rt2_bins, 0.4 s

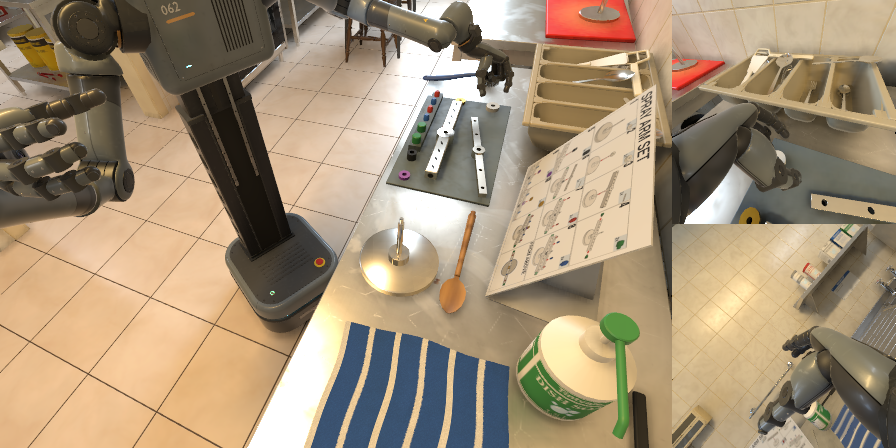R 546 -280 1349, 30 95 11, 93 -32 18, 96, tips 17 -13 122, 29 106 123, 6 107 125, -18 107 121. L 414 654 948, 45 -23 -86, -34 -94 7, 33, tips 17 -12 124, 27 -80 125, 6 -44 75, -13 -40 67. Base. Camera 955 -241 1529, -56 32 -76, 59 81 -9

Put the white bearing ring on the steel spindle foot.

0 128 128 128 128 128 128 0 128 128 128 128 128 128 128 128 128 128 128 128 119 149 101 128 130 142 167 128 128 128 128 128 128 128 128 128 128 128 128 128 128 128
